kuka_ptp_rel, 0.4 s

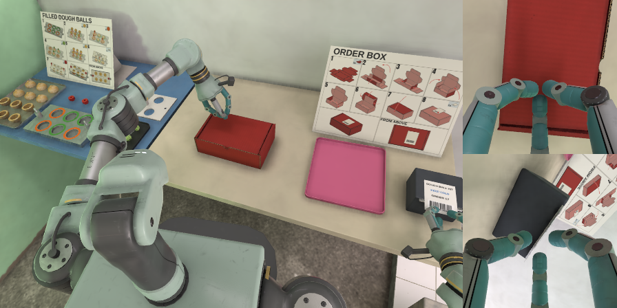R joints 110 124 -124 129 22 -25 64, 371 -559 880, 94 -16 -31, 31 -4 95, 23, tips 0 -19 146, 17 10 146, -17 9 147. L joints 96 16 -87 49 144 -104 91, 639 72 927, -4 -38 -92, -91 -37 19, 6, tips 0 12 145, 9 -5 144, -10 -6 144. Torso joints 249. Base. Camera -82 -161 1593, 62 19 -76, 20 -98 -8

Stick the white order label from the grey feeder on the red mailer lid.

R: PTP_REL {A1 0.86, A2 -1.12, A3 -0.58, A4 -0.85, A5 0.01, A6 -0.34, A7 0.49}
R: GRIP(9.9)
R: SET_thumb({thumb_x 0.0, thumb_y 4.9, thumb_z 0.0})
R: SET_index({index_x -4.4, index_y -3.3, index_z 0.1})
R: SET_middle({middle_x 4.9, middle_y -2.9, middle_z 0.1})
L: PTP_REL {A1 -1.08, A2 0.39, A3 1.52, A4 -5.20, A5 1.08, A6 2.66, A7 2.06}
L: GRIP(13.4)
L: SET_thumb({thumb_x 0.0, thumb_y 8.8, thumb_z 4.6})
L: SET_index({index_x 11.3, index_y -6.3, index_z 6.7})
L: SET_middle({middle_x -10.2, middle_y -6.1, middle_z 6.6})
